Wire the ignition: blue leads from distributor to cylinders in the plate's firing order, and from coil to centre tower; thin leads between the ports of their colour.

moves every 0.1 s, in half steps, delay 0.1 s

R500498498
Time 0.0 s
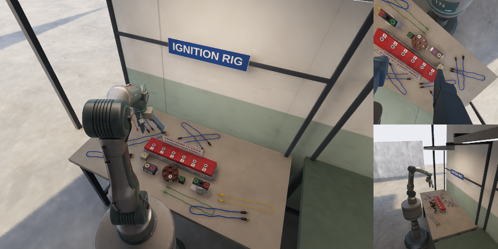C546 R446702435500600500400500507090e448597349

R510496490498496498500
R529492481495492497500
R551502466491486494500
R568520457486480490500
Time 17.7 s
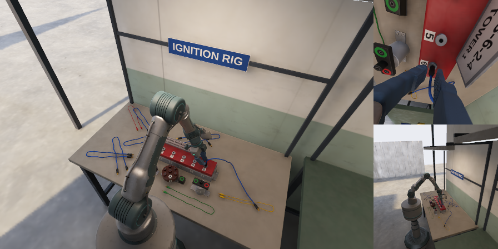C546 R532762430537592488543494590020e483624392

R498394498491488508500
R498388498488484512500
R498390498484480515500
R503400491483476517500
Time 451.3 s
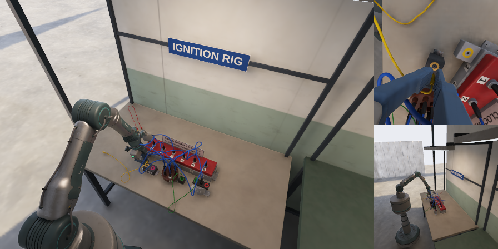C546 R440774435523597497535495594008e413630389

hold
hold
hold
hold
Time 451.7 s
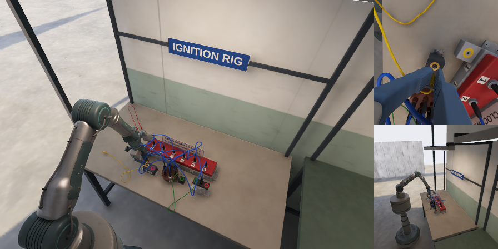C546 R440774435523597497535495594008e413630389

hold
hold
hold
hold
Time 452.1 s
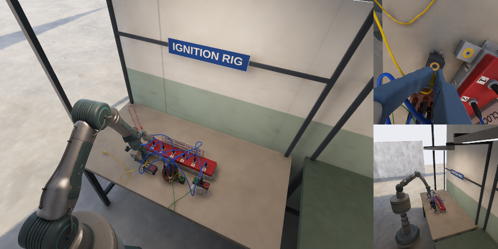C546 R440774435523597497535495594008e413630389

hold
hold
hold
hold
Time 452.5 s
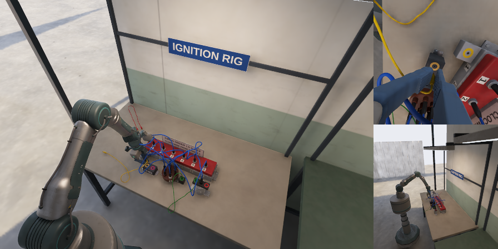C546 R440774435523597497535495594008e413630389

hold
hold
hold
hold
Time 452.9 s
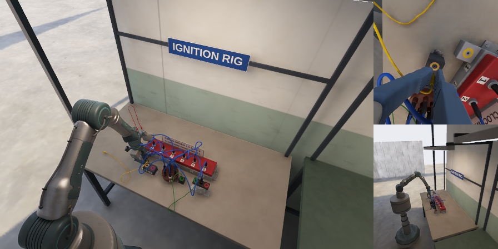C546 R440774435523597497535495594008e413630389

R494514503
R491528506
R492530503500500498500
R496518501
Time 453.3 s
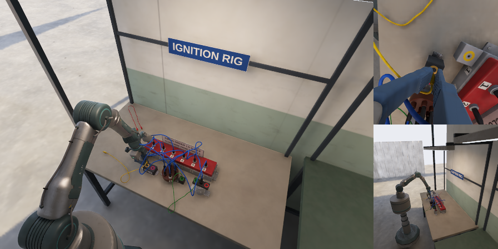C546 R439778436523597497535495594008e413633390

R498508498
R500504498
R500504498
R500502500
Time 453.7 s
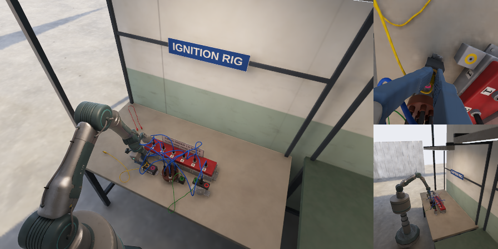C546 R439781436523597497535495594008e412635392

R498504498
R498506498
R499508496
R501510496
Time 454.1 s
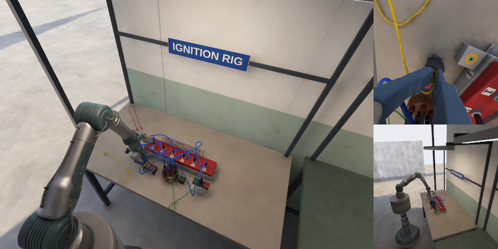C546 R439781436524597497535495594008e412636392

R500510498
R500506498
hold
hold
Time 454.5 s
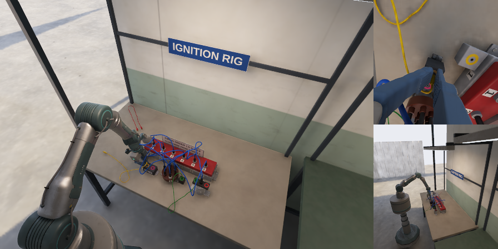C546 R439782436524597497535495594008e412637392

hold
R500508500
hold
R498508500
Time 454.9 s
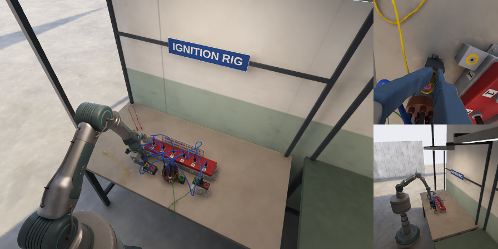C546 R439782436524597496535495594008e412637392

hold
R498508498
R497508496
R499508496
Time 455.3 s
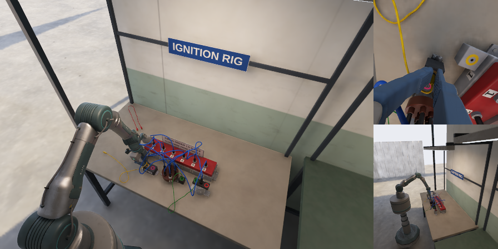C546 R439782436524597496535495594008e412637393

R501508496500500502500
R503508495
R504508497
R502508498
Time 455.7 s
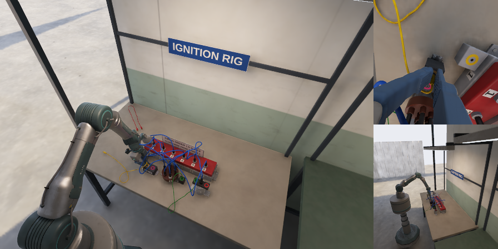C546 R439782436523597496535495594008e412637392

R500508498
hold
hold
R500498498
R500492498502500500500
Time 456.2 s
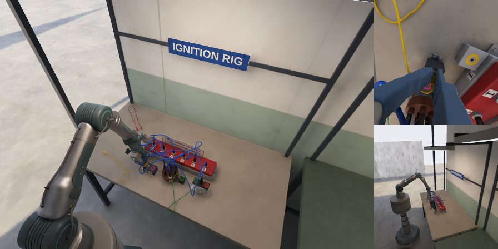C546 R439782436524597496535495594008e412637392

R504492497504500489500
R508494497507500481500
R506498497507500484500
R504502499503500493500
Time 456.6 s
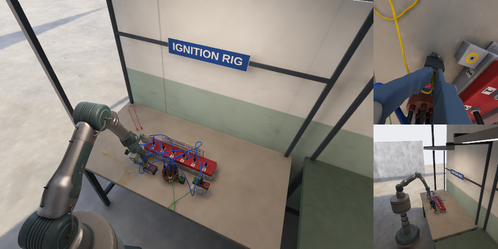C546 R440782436531595499534489593008e410636392

hold
R504506499
R502508500
R502510498
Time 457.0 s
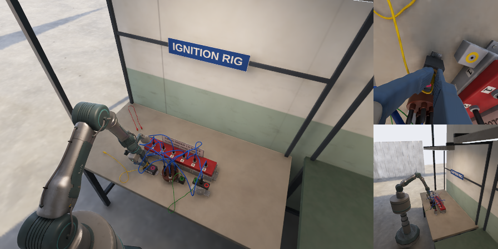C546 R440782436533595500535488593007e409637393

R504512497
hold
R504514497
R504516497500500502500
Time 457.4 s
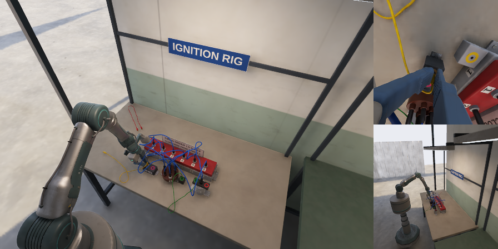C546 R440782436533594500535488593007e409637393

hold
hold
R508516499
R510516498
R508516499
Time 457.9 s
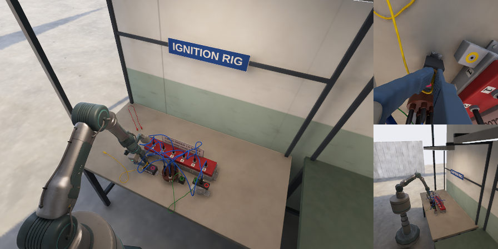C546 R440782436533594499535488593007e409637393

hold
R506516497
R507516495
hold
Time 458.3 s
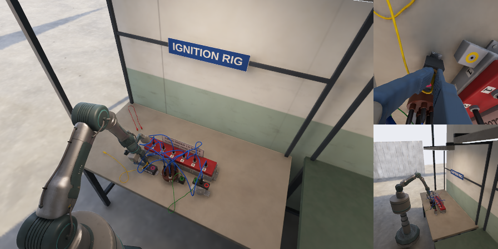C546 R440782436533594499535488593007e409637393

R509516494
R511516494
R511516496
hold
R509516496
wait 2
R504504497
R500494498500500500500
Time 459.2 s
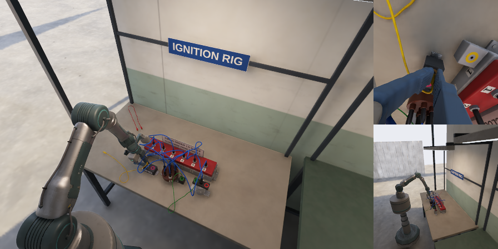C546 R440782436533594500535488593007e410637393

R502492498503500491500
R506494497503500485500
R508502497502500487500
R507506495
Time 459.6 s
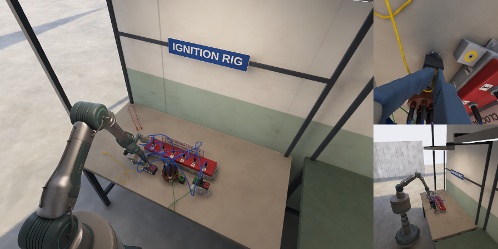C546 R440780436538592502534484593004e407636393

R507508495
R507510495498500502500
R505512495
R505514493
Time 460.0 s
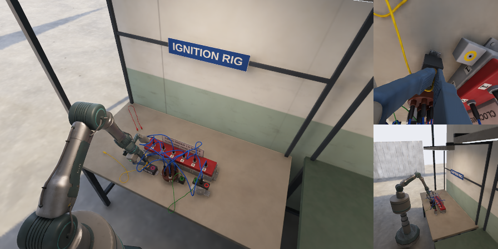C546 R440781437541591502534483592003e406637394

R507516493
R508518490
R509520492
hold
hold
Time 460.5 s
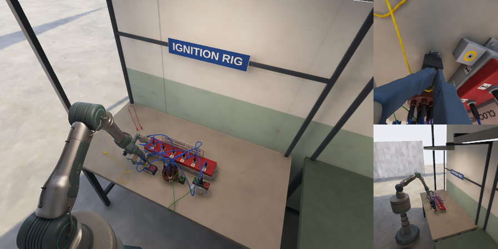C546 R440781437541591502534483592003e406637394

R512520490
R514520489
hold
R512520488
R512520486
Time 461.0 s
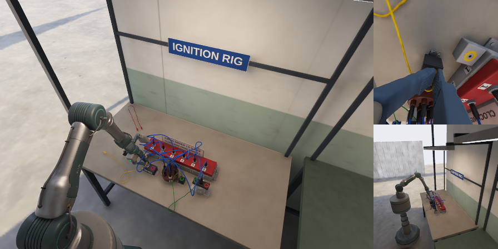C546 R440781437541591502534483592003e406637394

hold
R513520483
R515520483
R518520485
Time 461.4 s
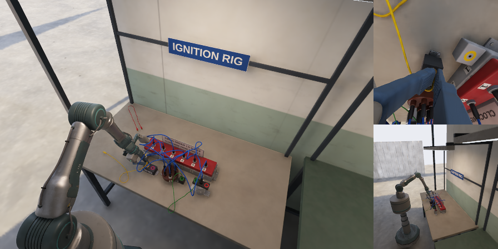C546 R440781437541591502534482592003e407637394

hold
R516520487
hold
hold
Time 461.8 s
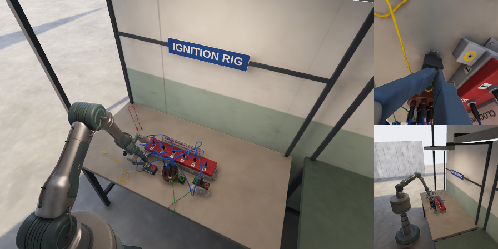C546 R440781437540591502534483592003e407637393

R510516490
R506510491
R503504493
R499500494498500502516
hold
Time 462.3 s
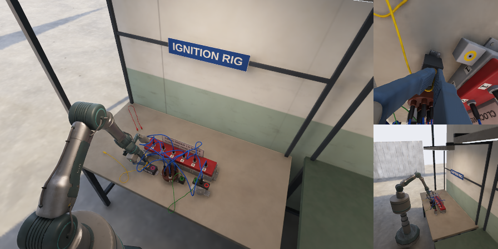C546 R440781437540592502534483592003e406637393

R499500494
R499498496498500500500
hold
R500496500
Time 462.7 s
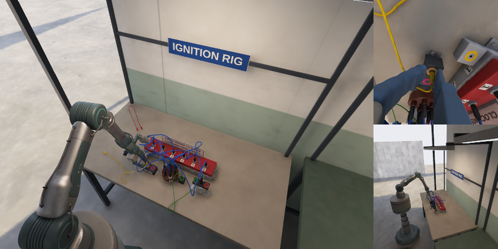C546 R440781436540592501534484593022e407637393

R501496504
hold
hold
hold
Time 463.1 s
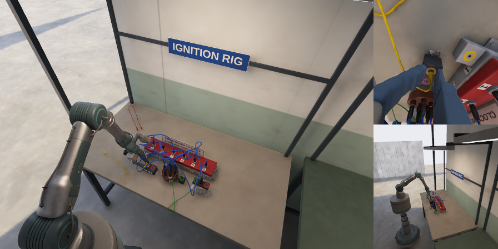C546 R440780437540592501535485593022e406637393

R497500496502498512500
R497500496504498524500
R501500496505498530500
R499500496506496531500
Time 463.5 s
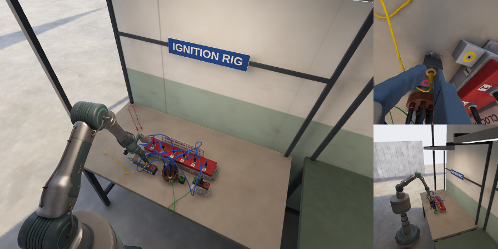C546 R439781437532595502535486593022e409635392

R498500498506496531500
R498500498505498530500
R498500498503498530500
R497500496505496530500
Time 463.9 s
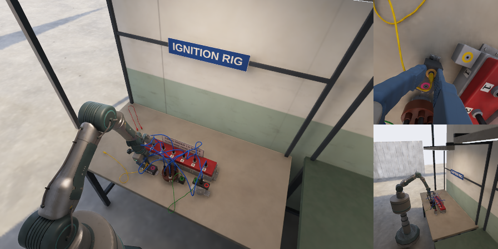C546 R440781437512599506536490593022e418634389

R495498497504496520500
R495498495
R495498497500500502500
R497498496
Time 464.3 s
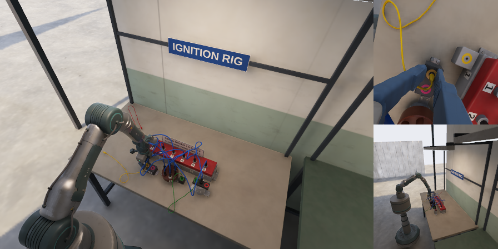C546 R439782436498600508535493594022e423634388

hold
R497498496500500500478
hold
hold
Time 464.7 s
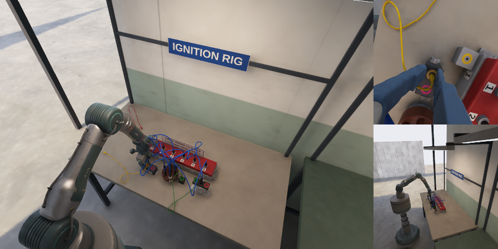C546 R439782436498600508535493593022e424634388

hold
hold
hold
hold
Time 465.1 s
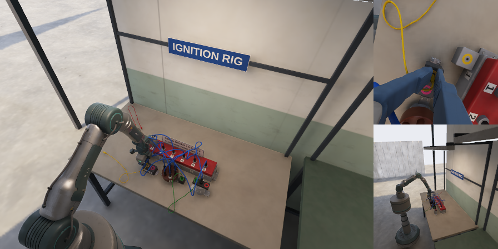C546 R439782436498600508535493593009e424634388

hold
hold
hold
R498500498497500494500
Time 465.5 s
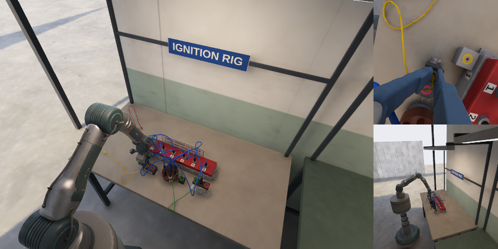C546 R439782436498600508535493593009e424634388

R498502498496500491500
R498506498
R498510498499500496500
R498516498
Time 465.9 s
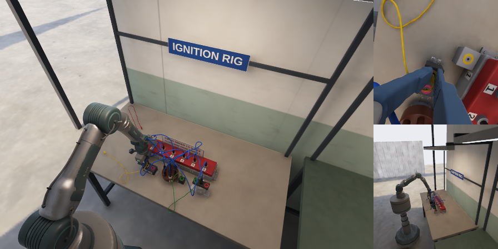C546 R439782436502600506535494593009e422635388

R498524498
R498528498
R497528496
R497526496500500498500
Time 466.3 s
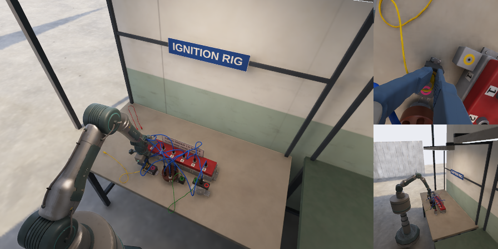C546 R439783436503600506535493593009e421636389

R498526498499500494500
R498526498504498497500
R498524498508498499500
R500524498507500505500
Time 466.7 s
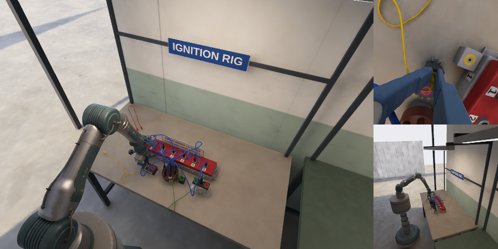C546 R439783436505600507535492593009e421636390

R500524498502500512500
R500524498496500513500
R500524498491500508500
R498524498490500502500
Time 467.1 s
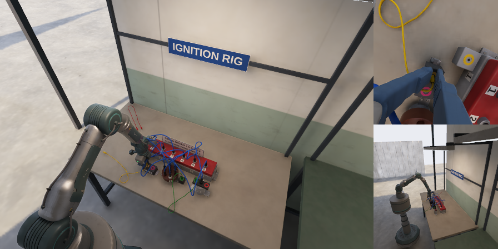C546 R439783436501600508535492593009e423636389

R498524498493500497500
R498524498502498498500
R500524498506498497500
hold
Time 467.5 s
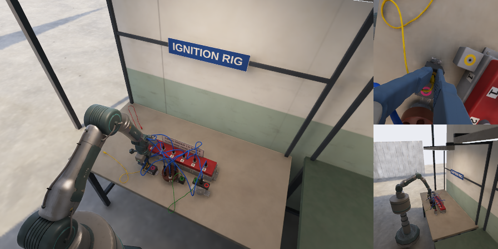C546 R439783436502600504535496593009e422637390

R500524498502500500500
hold
hold
R500516498
R500508498
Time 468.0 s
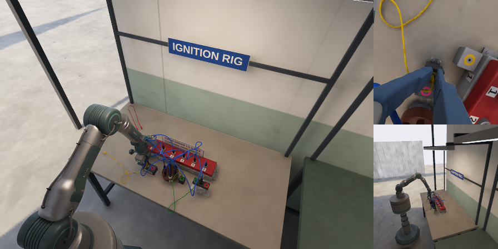C546 R439783436502600506535494593009e422637389

R500500498
R500494498
hold
R500492498
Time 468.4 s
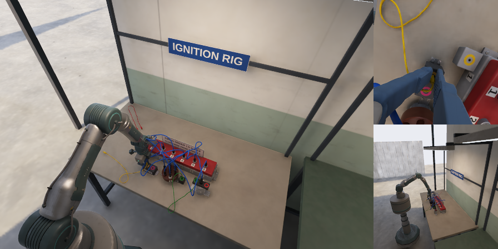C546 R439783436502600506535494593009e422636389

hold
hold
R500496498
R500498498500500498510
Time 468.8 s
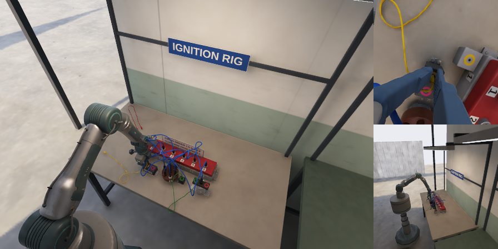C546 R439783436502600506535494593009e422636389

R500498498500500498507
hold
hold
R498496498
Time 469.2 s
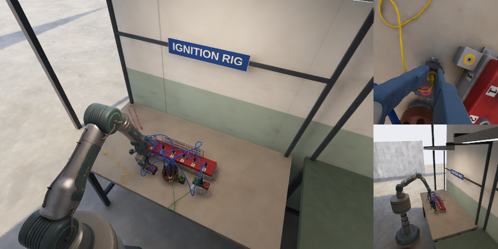C546 R439783436503600506535494593016e422636389

R498490500
R496480501
R494468501
R492456501
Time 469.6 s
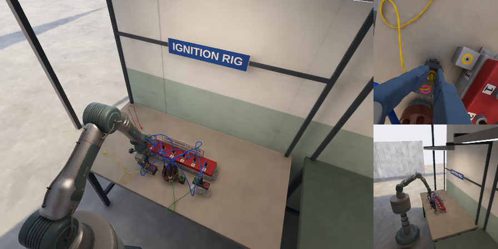C546 R439781437503600506535494593016e421634389

R484442501
R470432503
R443432510
R418440521
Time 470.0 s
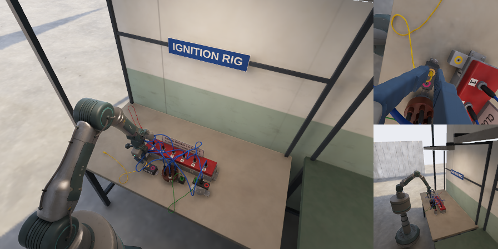C546 R434769437503600506535493593016e418626385

R403450526
R399456528500498502500
R404468530504498509500
R410484530507498519500
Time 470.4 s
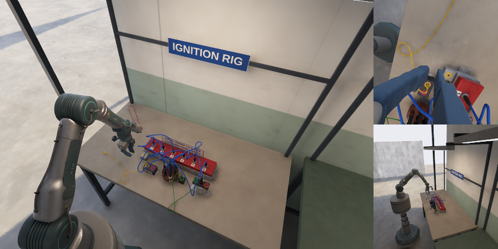C546 R415759443502600506534493594016e405619383

R420498529509498529500
R430506527512496534500
R436510526513494538500
R439512525515494538500
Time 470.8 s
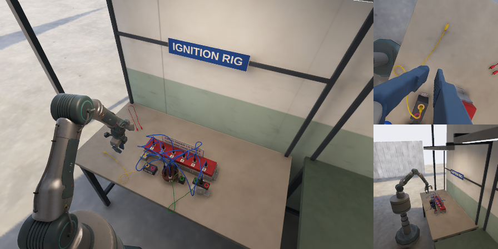C546 R398759449483598513534494594016e402620384

R438512527515496540500
R438512527515496540500
R438510527515496540500
R438510527515496538500
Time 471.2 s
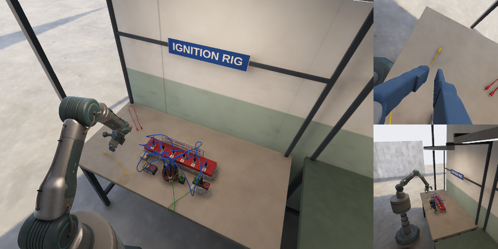C546 R385762455457588520532494595016e404626388

R438508527515496538500
R440508527515496540500
R439512525515496540500
R443518524515496538500
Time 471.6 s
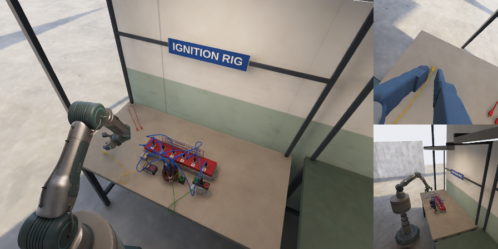C546 R372764461435572526531493595016e406636393

R449526521515496538500
R458536518515498538500
R468542514515498538500
R475546511514498534500
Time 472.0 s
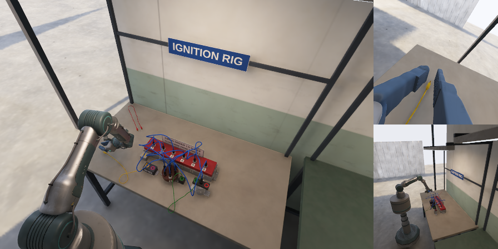C546 R362770465418550529529492595016e407652400

R481546507511498525500
R485544507507500515500
R491526504503500508500
hold
